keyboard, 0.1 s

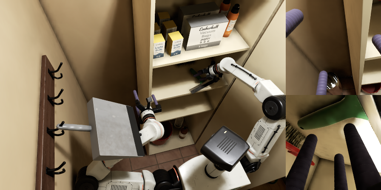R 370 1081 870, -49 80 34, 54 59 -61, 49. L -20 939 594, -23 29 93, 97 0 24, 116. Camera 2333, -1 83 55, 100 1 0

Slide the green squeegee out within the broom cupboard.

R> d1 f2 w6 i1 e1 l1
